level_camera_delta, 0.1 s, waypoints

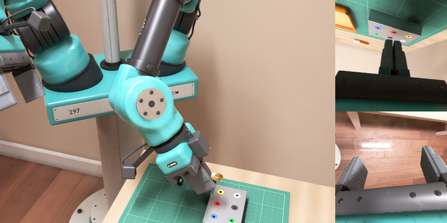R -251 339 558, 40 82 -40, -11 -40 -91, 94. L 65 491 508, 56 81 -17, 20 6 98, 2. Camera 561, 0 55 83, 100 0 0

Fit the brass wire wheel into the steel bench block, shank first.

L505507501502506491498
